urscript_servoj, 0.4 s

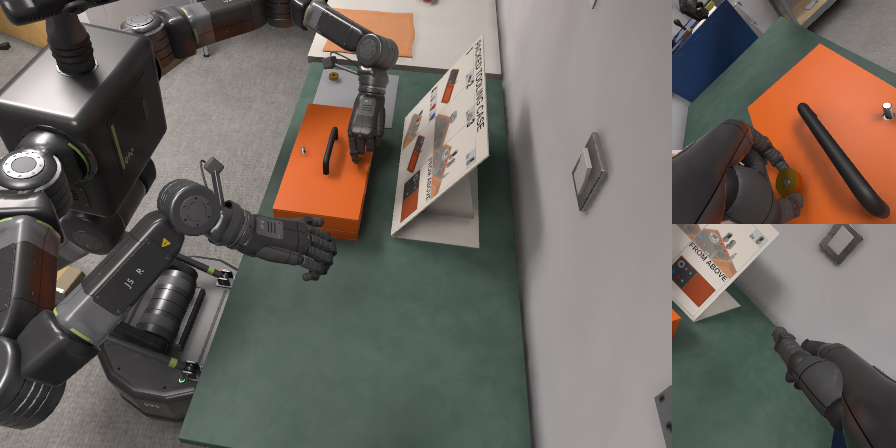R joints 86 68 -60 127 67 -73 43, 478 -235 192, 16 5 -99, 95 26 17, 0, tips 64 96 79, 23 77 104, 5 80 110, -13 75 105, -31 66 89. L joints 99 45 -93 83 123 -69 -62, 523 167 90, 0 1 -100, 5 100 1, 13, tips 16 -29 124, 15 -67 125, 7 -45 62, -10 -43 56, -22 -42 51. Torso joints 212. Base. Camera 620 -692 862, -11 63 -77, 99 17 0
servoj([1.5004, 1.1827, -1.0461, 2.2082, 1.1665, -1.2815, 0.7530]) # right
rq_move(255) # right
set_thumb([0.064, 0.096, 0.079]) # right
set_index([0.023, 0.077, 0.104]) # right
set_middle([0.005, 0.080, 0.110]) # right
set_ring([-0.013, 0.075, 0.105]) # right
set_little([-0.031, 0.066, 0.089]) # right
servoj([1.7312, 0.7855, -1.6274, 1.4479, 2.1532, -1.1961, -1.0786]) # left
rq_move(222) # left
set_thumb([0.016, -0.029, 0.124]) # left
set_index([0.015, -0.067, 0.125]) # left
set_middle([0.007, -0.045, 0.062]) # left
set_ring([-0.010, -0.043, 0.056]) # left
set_little([-0.022, -0.042, 0.051]) # left
set_torso([0.212])
set_base([0.000, 0.000, 0.0000])

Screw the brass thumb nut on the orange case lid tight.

servoj([1.4991, 1.1823, -1.0471, 2.2077, 1.1657, -1.2803, 0.7530]) # right
set_thumb([0.063, 0.096, 0.080]) # right
set_ring([-0.013, 0.075, 0.104]) # right
servoj([1.6994, 0.4549, -1.5885, 0.9926, 2.1708, -1.8302, -1.9540]) # left
rq_move(255) # left
set_thumb([0.016, -0.040, 0.121]) # left
set_index([0.017, -0.052, 0.121]) # left
set_little([-0.021, -0.041, 0.051]) # left
set_base([0.000, 0.000, 0.0002])
